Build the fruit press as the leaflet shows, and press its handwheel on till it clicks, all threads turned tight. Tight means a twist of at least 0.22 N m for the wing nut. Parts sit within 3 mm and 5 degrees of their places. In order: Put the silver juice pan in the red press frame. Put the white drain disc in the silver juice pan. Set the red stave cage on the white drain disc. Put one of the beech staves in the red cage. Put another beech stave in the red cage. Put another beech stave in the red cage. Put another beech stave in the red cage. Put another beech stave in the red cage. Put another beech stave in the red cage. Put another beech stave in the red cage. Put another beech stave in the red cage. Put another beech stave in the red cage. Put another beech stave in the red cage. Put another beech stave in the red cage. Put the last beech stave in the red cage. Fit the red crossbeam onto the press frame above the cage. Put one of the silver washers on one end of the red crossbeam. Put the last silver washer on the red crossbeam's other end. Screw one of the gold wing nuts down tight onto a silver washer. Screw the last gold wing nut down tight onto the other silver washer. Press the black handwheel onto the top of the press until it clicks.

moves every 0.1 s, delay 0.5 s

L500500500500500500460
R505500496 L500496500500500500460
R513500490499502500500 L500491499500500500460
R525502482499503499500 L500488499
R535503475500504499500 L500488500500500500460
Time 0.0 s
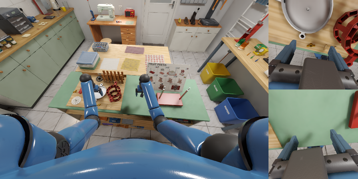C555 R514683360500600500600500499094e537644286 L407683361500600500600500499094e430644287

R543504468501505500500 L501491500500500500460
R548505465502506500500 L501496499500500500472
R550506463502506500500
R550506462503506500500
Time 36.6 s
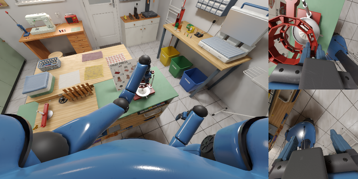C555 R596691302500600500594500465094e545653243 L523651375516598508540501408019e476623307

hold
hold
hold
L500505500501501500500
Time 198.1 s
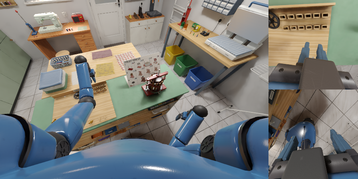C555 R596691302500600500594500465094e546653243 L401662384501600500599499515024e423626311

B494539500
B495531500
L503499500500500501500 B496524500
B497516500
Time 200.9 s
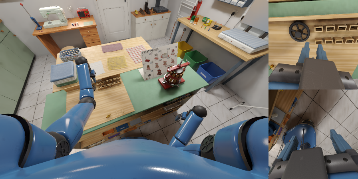C555 R596693302500600500594500465094e545653243 L401663384500600500599500515024e423627310

hold
hold
L499501499
L493501499500499500500
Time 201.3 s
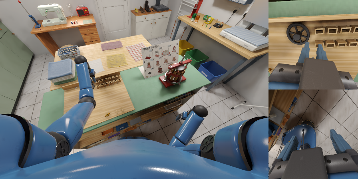C555 R596690302500600500594500465094e546653243 L401661384500600500599500515024e423626311

L483501498500498500500
L471502496500496500500
L462503495500495500500
L453504494500494500500
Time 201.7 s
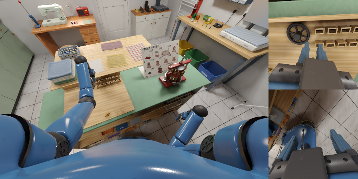C555 R596691302500600500594500465094e546653243 L401661384500600500599500515024e423626311

L447504493500493500500
L446504493500492500500
L447503493501492501500
L454503494501494501500
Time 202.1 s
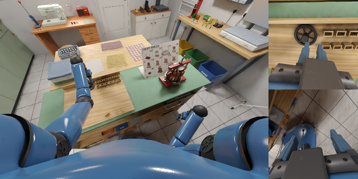C555 R596691302500600500594500465094e546653243 L389662382500600499598500520024e417625311

L462503495500495501500
L472502497500496500500
L482501498
L492500499
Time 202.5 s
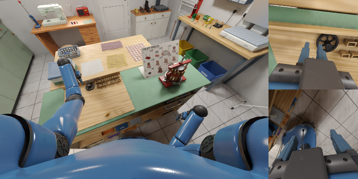C555 R596691302500600500594500465094e546653243 L366664379500600500595500531024e406618311

hold
L500499500500499501500
hold
L500500500500500500500
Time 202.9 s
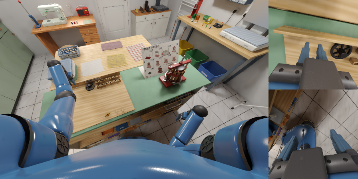C555 R596691302500600500594500465094e546653243 L353665378501600500593499537024e398611312

hold
hold
hold
L501507500
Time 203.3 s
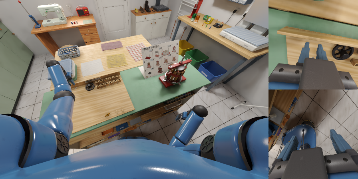C555 R596691302500600500594500465094e546653243 L353665378500600500593500537024e398611312

L501514500
L501518500
L500519500
L500519500
L500518500
L500516500
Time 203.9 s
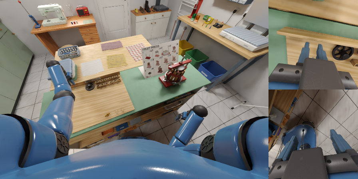C555 R596691302500600500594500465094e546653243 L353668378500600500593500537024e398611312

L500514500
L500508500
hold
L500502499500500500476
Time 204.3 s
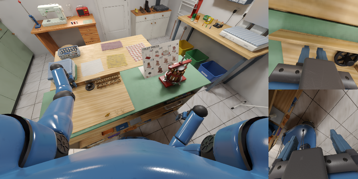C555 R596691302500600500594500465094e546653243 L353676378500600500593500537024e398611312

hold
hold
hold
hold
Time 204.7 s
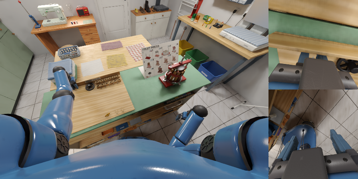C555 R596691302500600500594500465094e546653244 L353680378500600500593500537024e397610313

hold
hold
hold
L500492499
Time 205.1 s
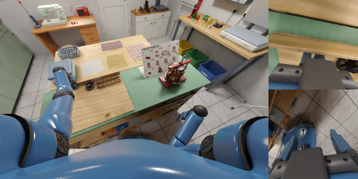C555 R596691302500600500594500465094e546653244 L353680378500600500593500537014e397610313

L500480500
L500468500
L501463500
L505469501500501500500
L512477503500502500500
L523483506500504500500
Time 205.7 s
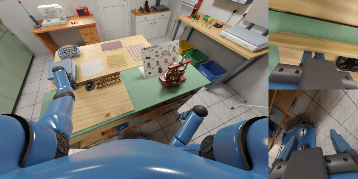C555 R596691302500600500594500465094e546653243 L353676378500600500593500537014e398611312

L535486509499505500500
L548489512499507500500
L558491515499509500500
L563493516499510499500
